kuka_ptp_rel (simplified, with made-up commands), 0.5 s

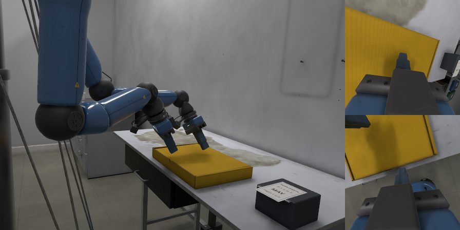R joints -32 -12 116 -15 -79 41, 424 -65 830, 49 1 -87, -14 -99 -9, 0. L joints -14 20 72 20 -66 15, 618 7 800, 34 -40 -85, -1 -90 43, 0. Torso joints 684. Base. Camera -4 -827 1087, 48 86 -15, 88 -48 4

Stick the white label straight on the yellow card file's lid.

R: PTP_REL {A1 18.91, A2 -2.84, A3 1.84, A4 10.19, A5 8.47, A6 1.48}
L: PTP_REL {A1 3.22, A2 -0.60, A3 1.43, A4 1.28, A5 -1.96, A6 -2.94}
L: GRIP(0.2)
